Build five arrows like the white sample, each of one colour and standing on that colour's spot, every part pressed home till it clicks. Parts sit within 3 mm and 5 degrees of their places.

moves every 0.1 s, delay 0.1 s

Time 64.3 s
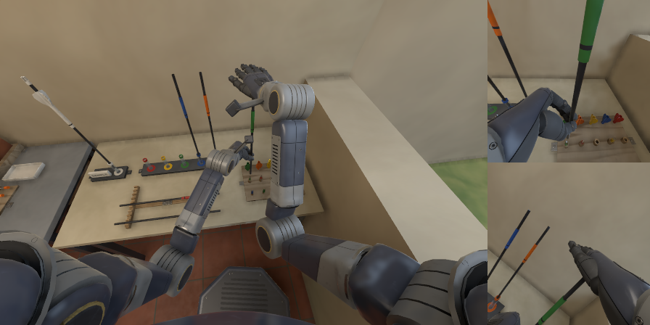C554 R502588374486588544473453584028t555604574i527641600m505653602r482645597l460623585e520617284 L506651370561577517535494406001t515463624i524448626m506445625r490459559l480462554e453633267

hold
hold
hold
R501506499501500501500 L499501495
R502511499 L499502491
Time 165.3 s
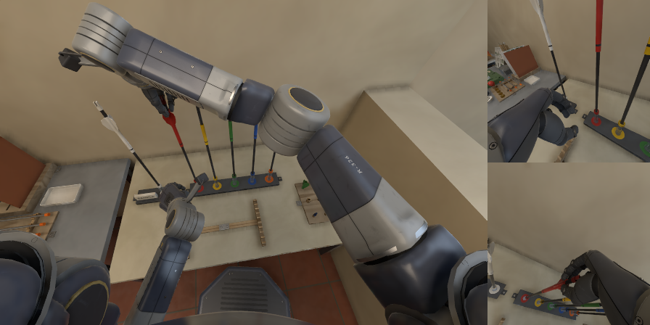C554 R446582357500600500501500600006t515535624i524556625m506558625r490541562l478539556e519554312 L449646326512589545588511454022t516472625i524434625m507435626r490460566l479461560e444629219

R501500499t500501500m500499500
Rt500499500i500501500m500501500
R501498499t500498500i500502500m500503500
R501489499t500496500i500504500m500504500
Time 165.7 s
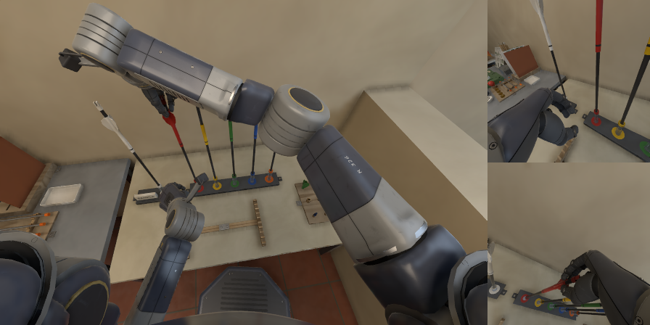C554 R446582357500600500501500600009t515534624i524557625m507559625r490541562l478539556e519554312 L449646326512589545588511454022t516472625i524434625m507435626r490460566l479461560e444629219

R501480498500499500500t500495500i500505500m500505500
R501476498500497500500t500492500i500511500m500509500r500500502l500500501
R501477498500494500500t500493500l500500502e503486499
R502480499500490500500
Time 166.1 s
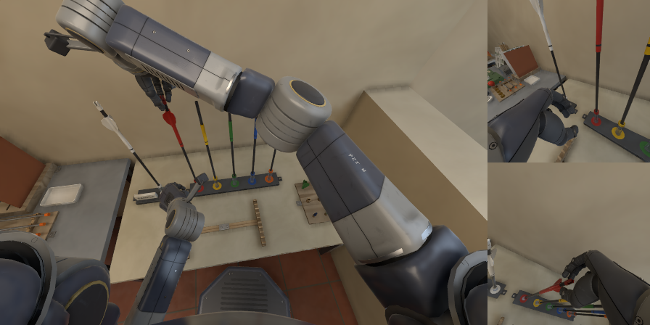C554 R446574357500600499498501600022t515528624i524565625m507566625r490541563l478539557e518551312 L449646326512589545588511454022t516472625i524434625m507435626r490460566l479461560e444629219

R502484499501486500500r500500502l501500502
R501486499500483501500
R501485499500482501500r500499501
R502485499500483500500r500499501
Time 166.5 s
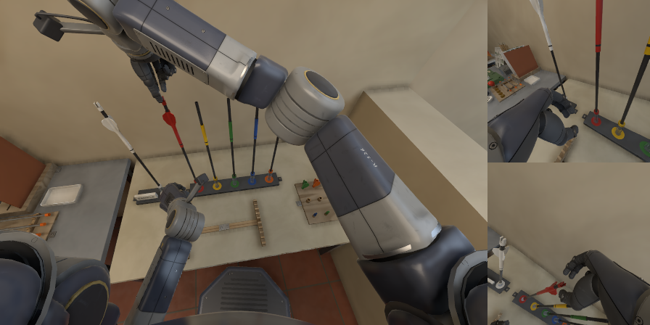C554 R446567357500600500473500596029t515525624i524569625m507569625r490541566l479539559e523548313 L449646326512589545588511454022t516472625i524434625m507435626r490460566l479461560e444629219

R502487498500485500500
R506490495500489500500
R513493491500493500500
R524496484e526503509
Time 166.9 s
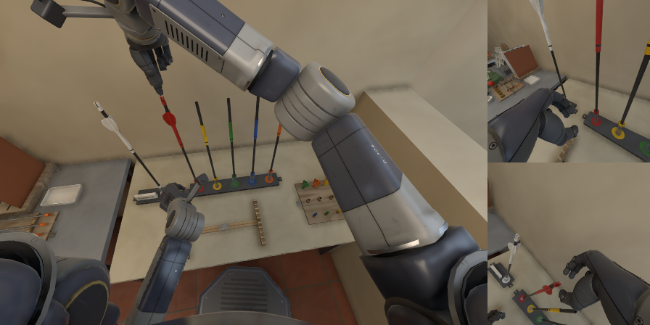C554 R448563355501600500456500590029t515525624i524569625m507569625r490540566l479539559e528547315 L449646326512589545588511454022t516472625i524434625m507435626r490460566l479461560e444629219

R534499479e535506510
R541501474e538510510
R546502472500502500500e541512508
R549506475e543511505
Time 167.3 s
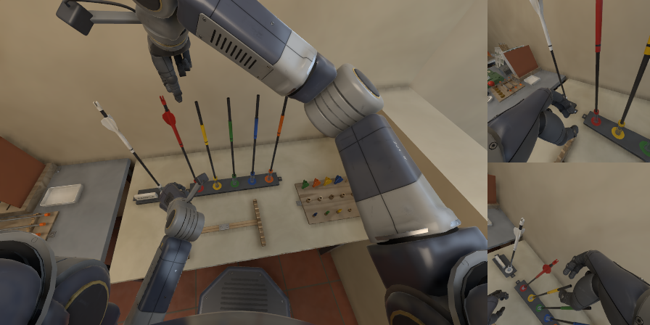C554 R465563345500600501457499590029t515525624i524569625m507569625r490540566l479539559e544551319 L449646326512589545588511454022t516472625i524434625m507435626r490460566l479461560e443629219

R550511479499502500500e546512502
R550515485499502500500e551507498
R550520490499503499500e552512495
R548526495499503499500e547520492
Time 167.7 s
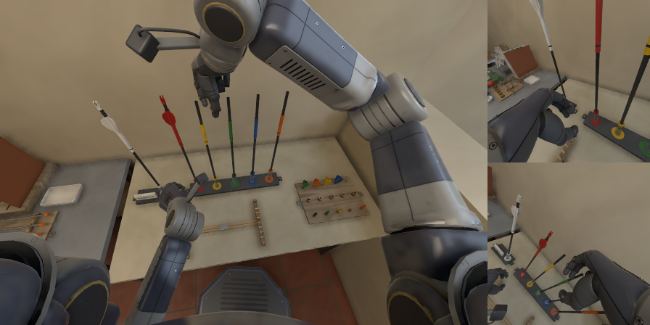C554 R484568339500600501459499591029t515525624i524569625m507569625r490540566l479539559e561554319 L449646326512589545588511454022t516472625i524434625m507435626r490460566l479461560e443629219

R546528501499503500500
R544531505499503500500
R542532507500503500500
R542532508500503499500e539528477
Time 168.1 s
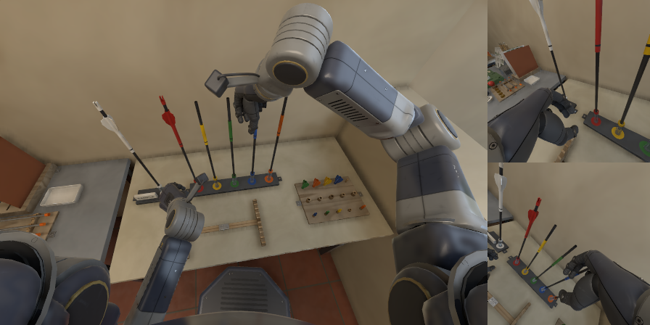C554 R503581340500600500463500593029t515525624i524569625m507569625r490540566l479539559e581565314 L449646326512589545588511454022t516472625i524434625m507435626r490460566l479461560e443629219

R542532509500503499500e538527473
R541532508500503500500e534528470
R541532508500503500500
R541532508500503500500
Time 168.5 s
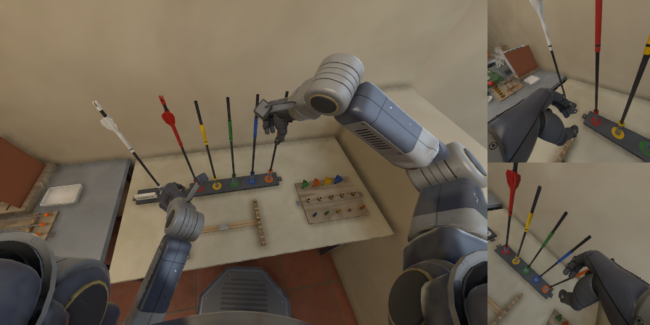C554 R524597345500600500468500595029t515525624i524569625m507569625r490540566l479539559e600581299 L449646326512589545588511454022t516472625i524434625m507435626r490460566l479461560e443629219

R541532509500503500500e519533463
R541532509500502499500
R541532508500503499500
R542532508
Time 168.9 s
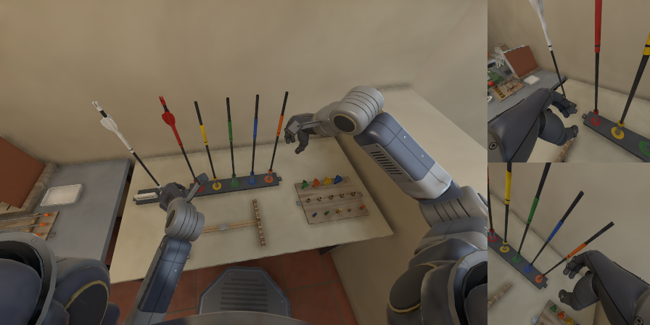C554 R543612349500600499472501596029t515525624i524569625m507569625r490540566l479539559e607594282 L449646326512589545588511454022t516472625i524434625m507435626r490460566l479461560e443629219

R541532509501503500500
R541533509501503500500e506516468
R540533508500503500500e504512472
R540533508500503500500e501512476
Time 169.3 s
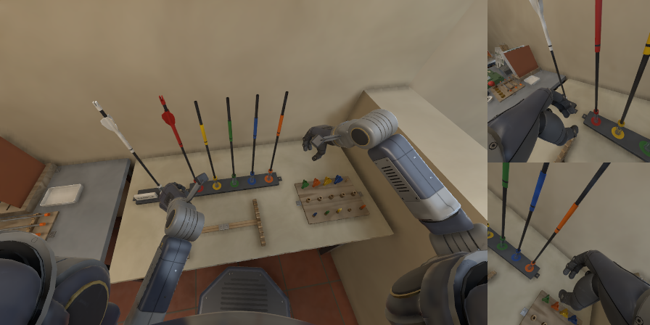C554 R559625353500600500475500597029t515525624i524569625m507569625r490540566l479539559e609601271 L449646326512589545588511454022t516472625i524434625m507435626r490460566l479461560e443629219

R539534509500503499500e498512479
R538535509500503499500e497511483
R536536508500503500500e496510486
R535538508501503500500e496509490
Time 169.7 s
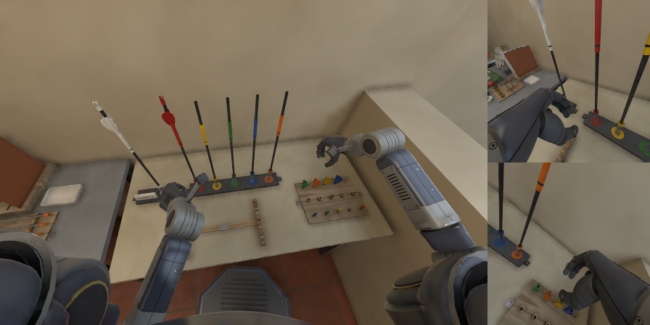C554 R576640357500600499480501598029t515525624i524569625m507569625r490540566l479539559e609606261 L449646326512589545588512454022t516472625i524434625m507435626r490460566l479461560e443629219

R534539509501503499500
R532540509
R530540508500502500500
R522539505
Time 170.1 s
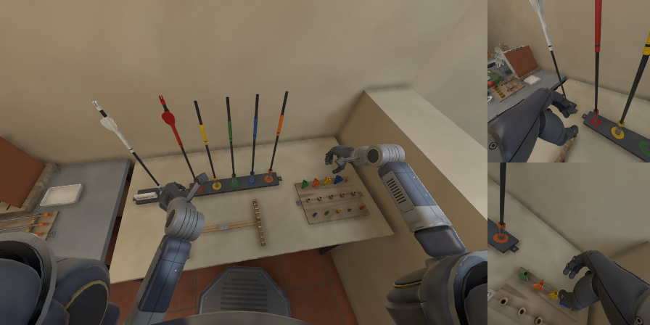C554 R591658361500600499483501599029t515525624i524569625m507569625r490540566l479539559e607609259 L449646326512589545588512454022t516472625i524434625m507435626r490460566l479461560e443629219

R513537503501502500500e493506503
R506530501
R502520500
R499510500500500499500
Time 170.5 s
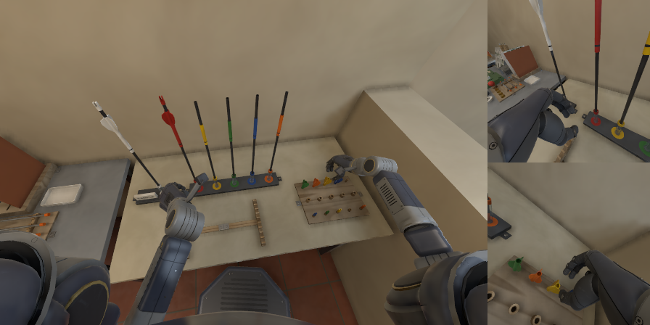C554 R597674362499600500485500599029t515525624i524569625m507569625r490540566l479539559e604612260 L449646326512589545588512454022t516472625i524434625m507435626r490460566l479461560e443629219

hold
hold
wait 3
R498498499
hold
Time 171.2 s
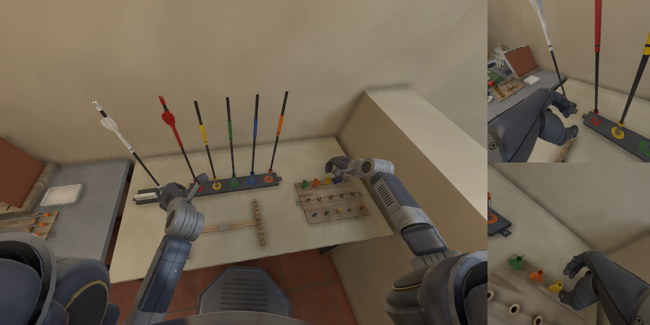C554 R597675363500600500485500599029t515525624i524569625m507569625r490540566l479539559e603613261 L449646326512589545588512454022t516472625i524434625m507435626r490460566l479461560e443629219

hold
hold
R499506499
R499514499
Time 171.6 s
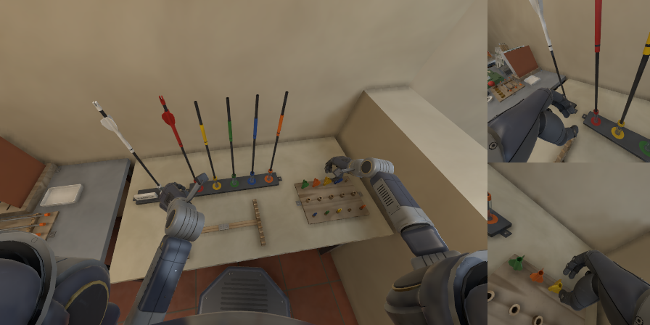C554 R596676363500600500485500599029t515525624i524569625m507569625r490540566l479539559e602613261 L449646326512589545588512454022t516472625i524434625m507435626r490460566l479461560e443629219

R500518499
R500518500
R499516500501500500500
R499513499
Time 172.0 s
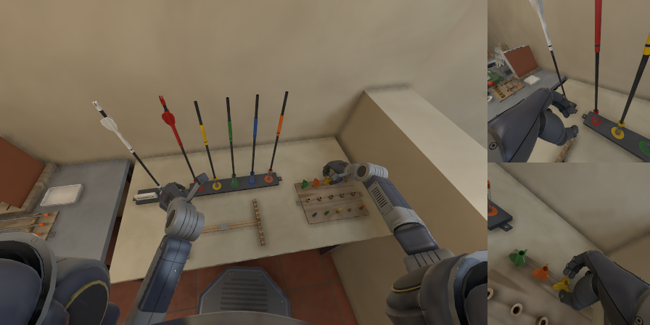C554 R596683363500600500485500599029t515525624i524569625m507569625r490540566l479539559e601615262 L449646326512589545588512454022t516472625i524434625m507435626r490460566l479461560e443629219

R499507499
R499501499
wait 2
Rt500504500i499497500m500496500
Rt500505500i499496500m500495500
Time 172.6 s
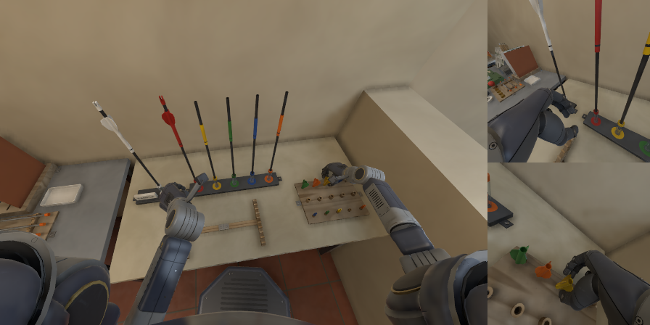C554 R596686363500600500485500599029t515525624i524569625m507569625r490540566l479539559e599616262 L449646326512589545588512454022t516472625i524434625m507435626r490460566l479461560e443629219

Rm500495500
Rt500504500i500496500m500495500
Rt500504500i500496500m500495500
Ri500496500m500495500
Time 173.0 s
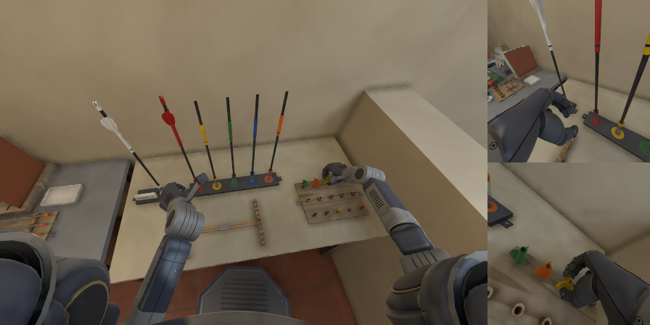C554 R596686363500600500485500599018t515530624i523564625m507563625r490540566l479539559e599616262 L449646326512589545588512454022t516472625i524434625m507435626r490460566l479461560e443629219

Rt500504500i500496500m500495500
Rt500504500i500496500m500495500
Rt500504500i500496500m500494500
Rt500504500i500496500m500494500
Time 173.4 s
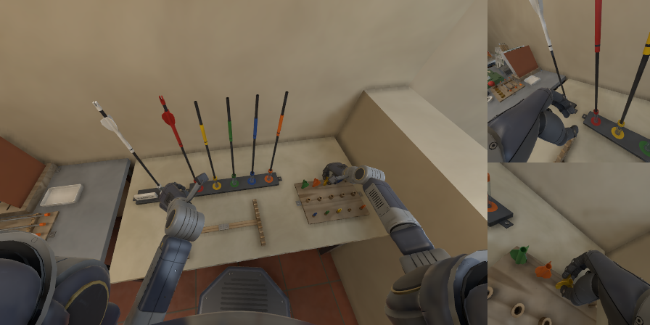C554 R596686363500600500485500599009t515534624i523559625m507557626r490540566l479539559e599616262 L449646326512589545588512454022t516472625i524434625m507435626r490460566l479461560e443629219

Rt500499500i500496500m500499499
Ri500495500
Rt500505498i500499499m499496498
Rt501511497i500499499m499494498r500500498l500500499
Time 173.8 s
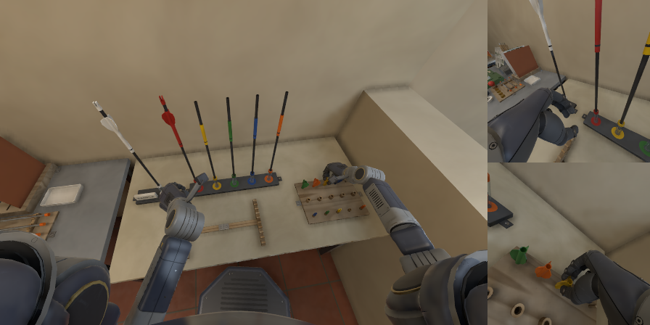C554 R596686363500600500485500599007t515533625i524555626m507555625r490540566l479539559e599616262 L449646326512589545588512454022t516472625i524434625m507435626r490460566l479461560e443629219

R499498499t501512497r500500497l500500497
R499489499i499497499l501500497
R500478499m500495498r500500497
R500468499t500508498i499495498r500500497l501501498e511491497
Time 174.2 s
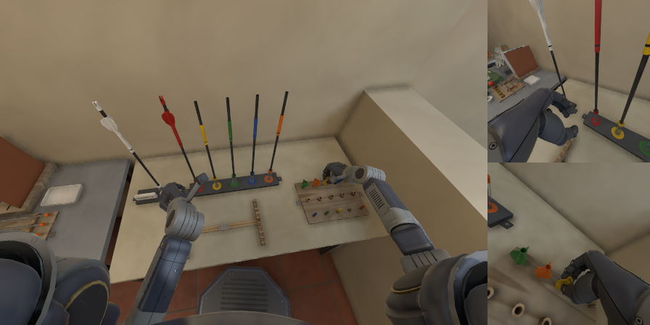C554 R596684363500600500485500599004t515537624i524557625m506554625r490540564l479539557e600616261 L449646326512589545588512454022t516472625i524434625m507435626r490460566l479461560e443629219

R498461499l500500498e513489497
R493457497r500500497l500500498e511490496
R488455496t500509497l500500498e510491496
R480454493r500501497l500501498e509492497
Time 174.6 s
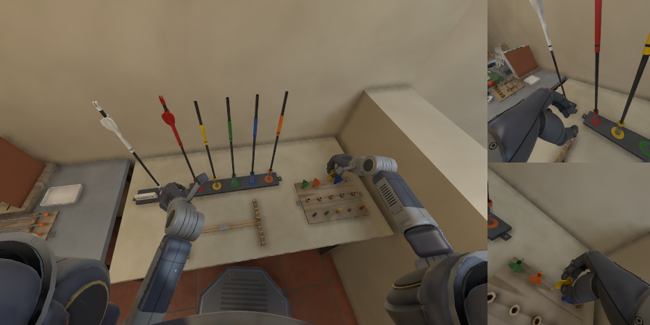C554 R595669362500600500485500599004t515536625i524556625m506553625r490540561l479540555e604612259 L449646326512589545588512454022t516472625i524434625m507435626r490460566l479461560e443629219

R473454491t500510497m500495498l500501498e507492499
R470455490t501511496i498495498m500494497r500501498e506492502
R469456491t501512496r500501498l500501498e506491506
R467457491e506490511
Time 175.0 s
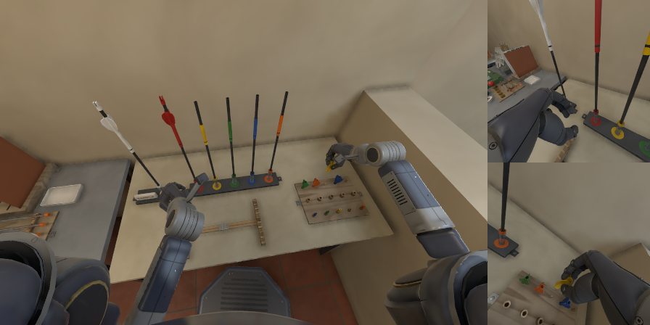C554 R585649359500600501485499599004t515536624i524556625m506554626r490541558l478541552e608609258 L449646326512589545588512454022t516472625i524434625m507435626r490460566l479461560e443629219

R466457490r500501499l500501499e506488514
R464458490r500502499e504487518
R464459490e503485523
R463461490e501484527
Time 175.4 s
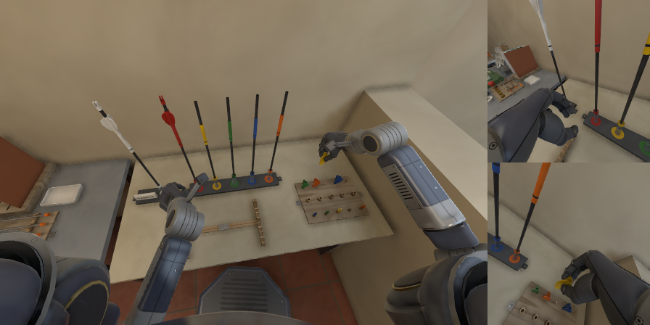C554 R570630355500600501485499599004t515536624i523557625m507553625r490542556l478542551e610604264 L449646326512589545588512454022t516472625i524434625m507435626r490460566l479461560e443629219

R462461490e499482530
R461461490e497479534
R461462490e494477536
R461462490e490475538
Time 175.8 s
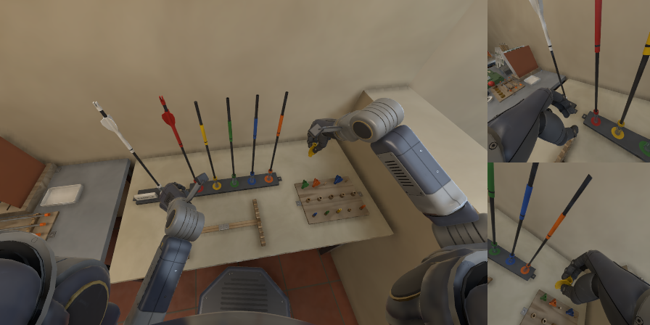C554 R552611351500600500485500599004t515536624i523557625m507553625r490543556l478542551e609593281 L449646326512589545588512454022t516472625i524434625m507435626r490460566l479461560e443629219

R461462490e486473539
R461462490e482471539
R461462490e478469538
R461462490499499501500e478460534
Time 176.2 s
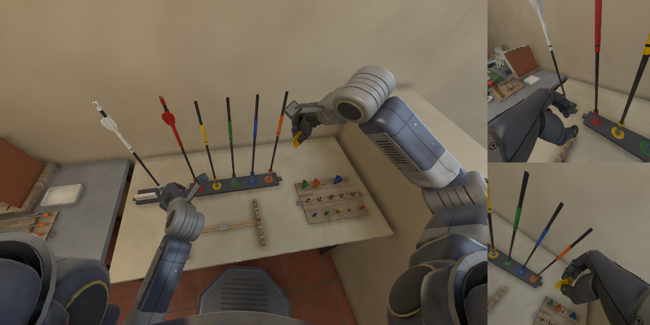C554 R535594347500600501485499599004t515536624i523557625m507553625r490543556l478542551e601580298 L449646326512589545588512454022t516472625i524434625m507435626r490460566l479461560e443629219

R461462490t500508498i499496499m499495498e481447528
R462462490500500500500e481441523
R461462490e476440517
R460463492e468456517
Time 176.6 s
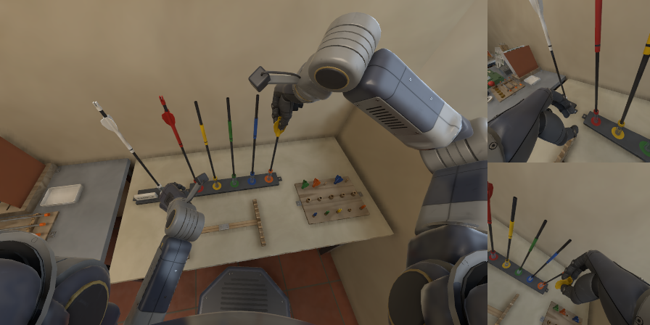C554 R518578343500600500485500599004t515536625i523557625m506553625r490543556l478542551e592555308 L449646326512589545588512454022t516472625i524434625m507435626r490460566l479461560e443629219

R459464494e459471518
R457467499e455476516
R456471506e454477512
R455477513e455480508
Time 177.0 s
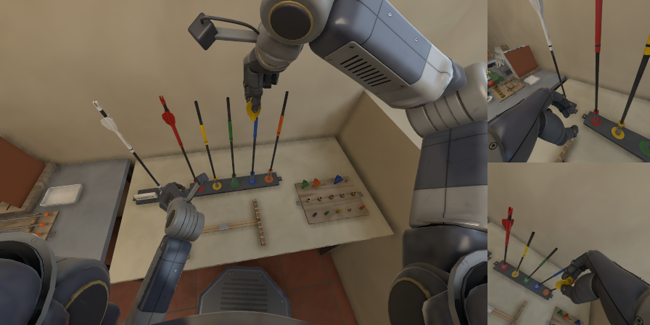C554 R500562342500600500485500599004t515536625i523557625m506553625r490543556l478542551e572543315 L449646326512589545588511454022t516472625i524434625m507435626r490460566l479461560e443629219

R454482519e455484505
R455489526e456489503
R458495530t500510497i500495498m500494497
R464498529t500511496
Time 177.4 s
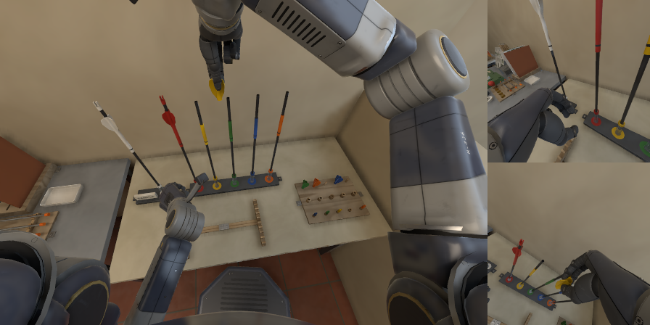C554 R480556352500600499485501599004t515536625i523557625m506553625r490543556l478542551e552537317 L449646326512589545588511454022t516472625i524434625m507435626r490460566l479461560e443629219

R471500524t500512496m500493496
R481504516
R491508508
R498507503t500509497m499495497
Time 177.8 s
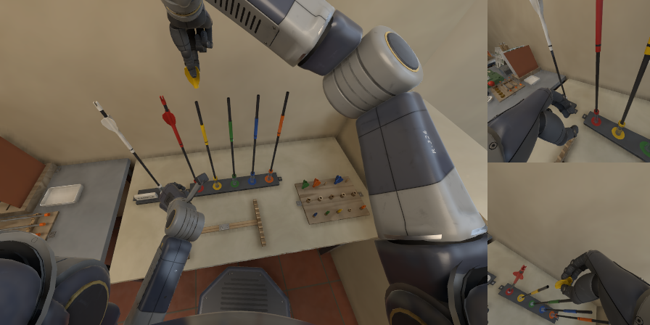C554 R469556360500600499485501599003t515536624i524556625m507552625r490543556l478542551e543537316 L449646326512589545588511454022t516472625i524434625m507435626r490460566l479461560e444629219

Rm499495498
hold
Rt499507498i498496499m500496499
Rm500496498
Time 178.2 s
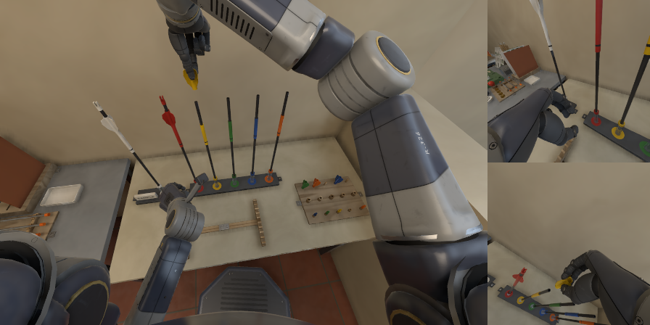C554 R468558361500600500485500599003t515536624i524556625m506552625r490543556l478542551e542538316 L449646326512589545588511454022t516472625i524434625m507435626r490460566l479461560e443629219

hold
R502500499t500508498
hold
hold
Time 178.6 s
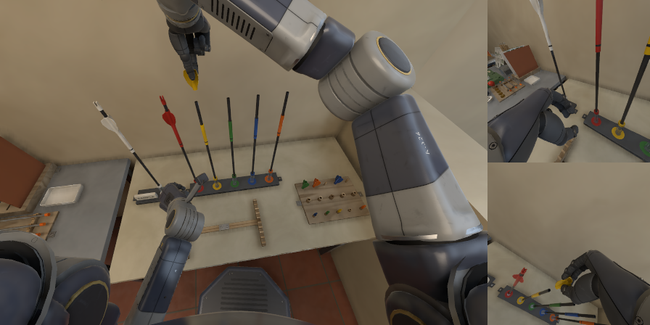C554 R468558361500600500485500599004t515536624i523557625m506552625r490543556l478542551e542538316 L449646326512589545588511454022t516472625i524434625m507435626r490460566l479461560e444629219

hold
R500505494502500502500
R499511490503500503500
R500514492503500502500e509507503
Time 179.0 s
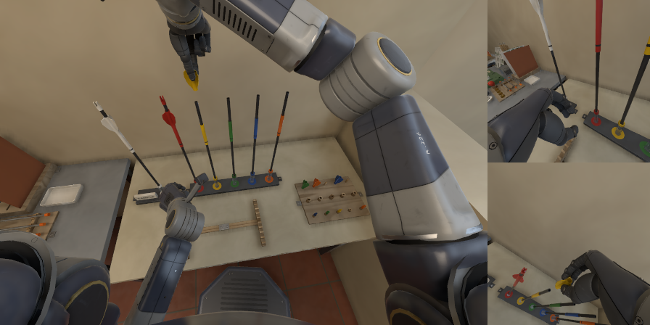C554 R468560360498600502485498599003t515536625i523557625m506552625r490543556l478542551e545541317 L449646326512589545588511454022t516472625i524434625m507435626r490460566l479461560e444629219

R500513496e505506502
R501511498e504507502
R500510498e503504501
R500508498e502504501
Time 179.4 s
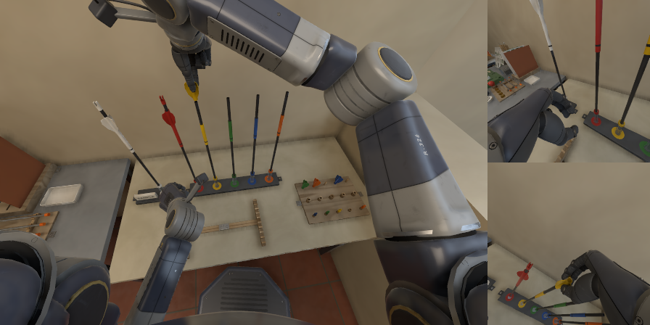C554 R467565359497600504485496599003t515536625i523557625m506552625r490543556l478542551e546542318 L449646326512589545588511454022t516472625i524434625m507435626r490460566l479461560e443629219

R501506499
R501504499
hold
hold
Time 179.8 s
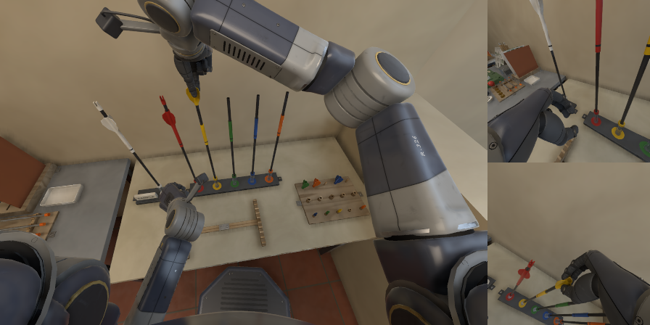C554 R467568359497600504485496599003t515536625i523557625m506552625r490543556l478542551e547544318 L449646326512589545588511454022t516472625i524434625m507435626r490460566l479461560e443629219

hold
R501507499t500514495i499493497m500494497r500500501l501500501
R501517500t501521492i498489496m499491495
R501524500t501522491i498488495m499490494
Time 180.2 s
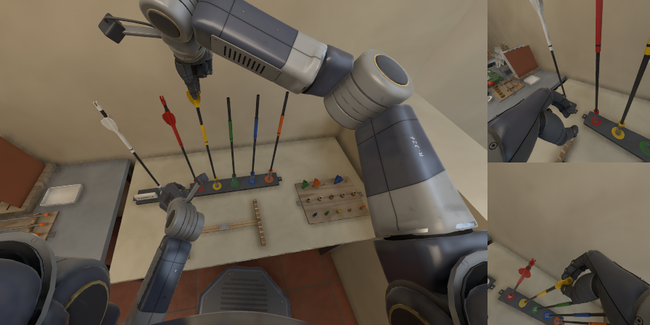C554 R467572359497600504485496599002t515537624i524556625m506552625r490543557l478542551e547546319 L449646326512589545588511454022t516472625i524434625m507435626r490460566l479461560e443629219

R501528500t502522491
R502528500t502520492i497486494m500492496r499500499l500500499e506512502
R501526500499500500500
R501521499m500493497
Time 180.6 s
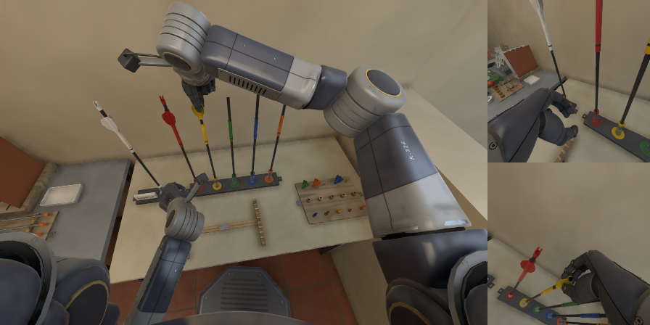C554 R468584360497600503485497599000t514538624i524557625m506549623r490543556l478542551e549552320 L449646326512589545588511454022t516472625i524434625m507435626r490460566l479461560e443629219

R501516499
R501514499
R501519499t503523490i496485493
R501522500t505526488i496483492m500493496
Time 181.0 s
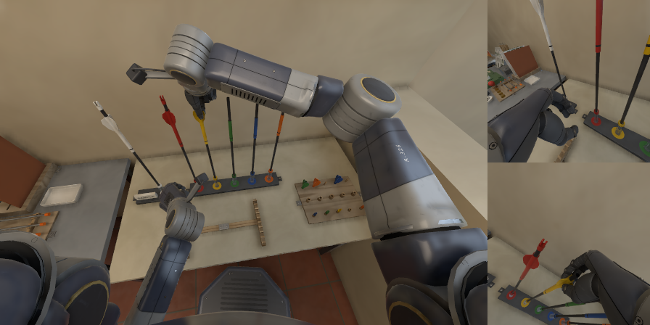C554 R467587360496600504485496599000t513538624i524556625m506548623r490543556l478542551e550554321 L449646326512588545588512454022t516472625i524434625m507435626r490460566l479461560e443629220

R501523500t506530485i497485493m499489494
R501519499
Rt505529486m498489494
hold
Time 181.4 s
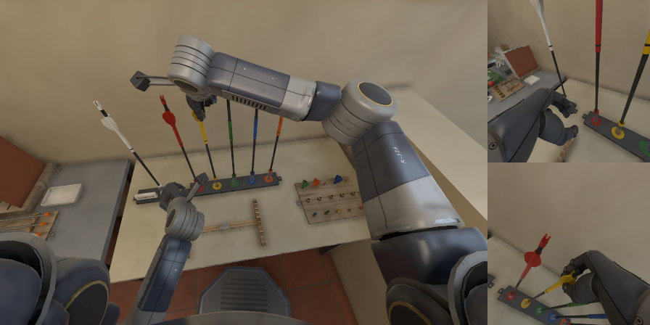C554 R467590361496600505485495599000t514541623i526558625m507549624r490543556l478542551e550557321 L449646327512588545588512454022t516472625i524434625m507435626r490460566l479461560e443629220

hold
R501518500t506532483i494480492m498485491
R501522499t508541473i493475488m498480487
Rt509543471i492474487m498480486
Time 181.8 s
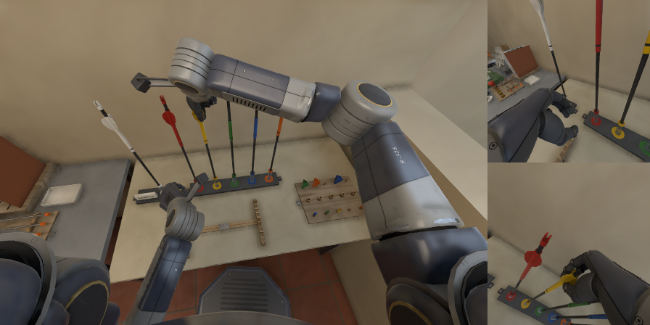C554 R467591361496600505485495599000t514542622i527558625m506549623r490543556l478542551e550557321 L449646326512588545588512454022t516472625i524434625m507435626r490460566l479461560e443629220

hold
R501519500m498479486
Rt509542471
R502518500
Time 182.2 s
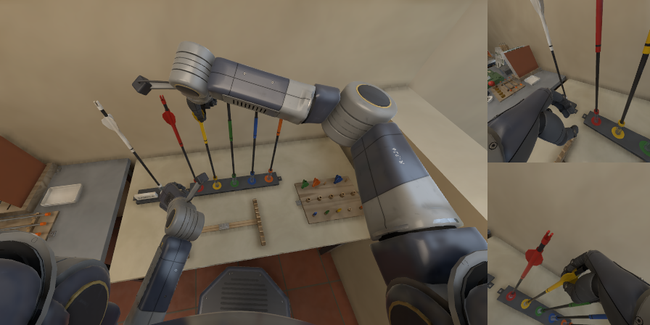C554 R467592361496600505484494599000t514543622i525559626m506549623r490543556l478542551e550558321 L449646327512588545588512454022t516472625i524434625m507435626r490460566l479461560e443629220

R502521500
R501523500
hold
hold
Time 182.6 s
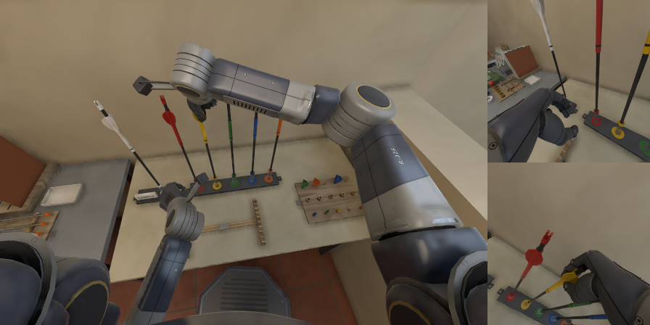C554 R467592361495600506484494599000t514543621i526559626m506549623r490543556l478542551e550558322 L449645327512588545588512454022t516472625i524434625m507435626r490460566l479461560e443629221

hold
R502501501t504523489i496485495m499489494e498495500
R502482501t500499500i500499500m500499500e497484499
R499480501t499499500i500501500m500501500
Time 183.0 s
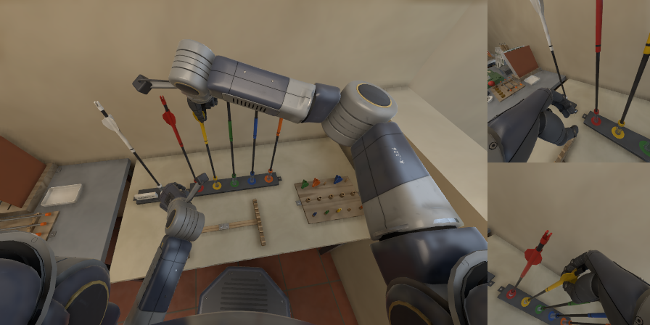C554 R468590361497600503485497599000t516542622i526561627m507549624r490543556l478542551e550555320 L449646326512589545588511454022t516472625i524434625m507435626r490460566l479461560e443629219

R500487497t498498499i499502499m500503499
R501493497t499498499i499503499m500504499
R501494499t499492500i499506499m500512500r500499502l500499501
Rt500487502i499507499m500516501r501497503l501497503
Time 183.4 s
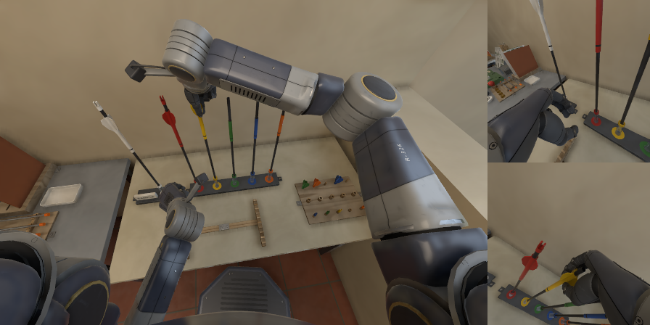C554 R468586360497600503485497599004t515539622i526564626m506552623r490543556l478542551e550553320 L449646326512589545588511454022t516472625i524434625m507435626r490460566l479461560e443629219

R501497500t500490502i498506499m500517502r500498506l501498505
R501489499t501494502i498502500m500510502r500499504
R501479499i499497500m500501501r500500503l500500502
R500468498r500500502l500500503
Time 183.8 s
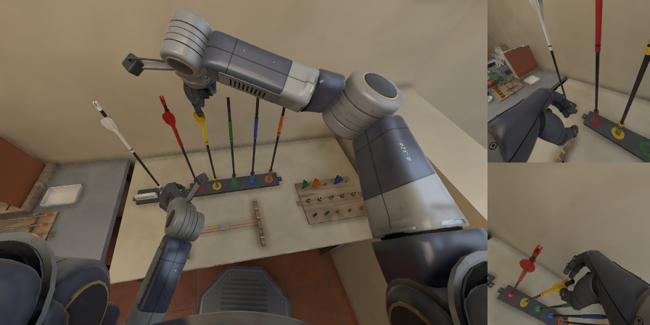C554 R468581360497600503485497599027t515528624i523570625m506570625r490540562l479539556e549551319 L449646326512589545588511454022t516472625i524434625m507435626r490460566l479461560e443629219

R501461497m500497500r500500502e495479496
R506467494m500498500r500500502l500500503e502480496
R514477489r500500502e510488498
R525488481r500500502e523498500
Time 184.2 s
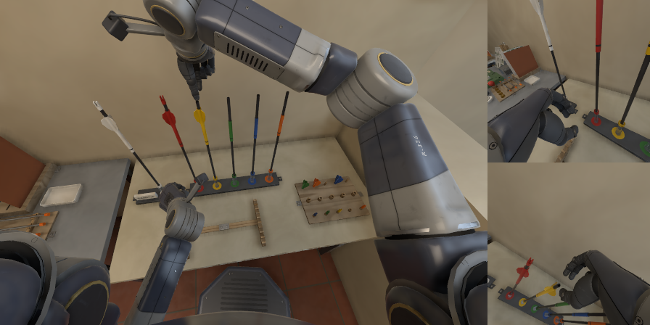C554 R470567358497600503485497599024t515527624i523567625m506566625r490540564l478539559e550543318 L449646326512589545588511454022t516472625i524434625m507435626r490460566l479461560e444629219

R535497474r500500502l501500501e533502500
R542503471e540505498
R545506471e545507495
R547511474
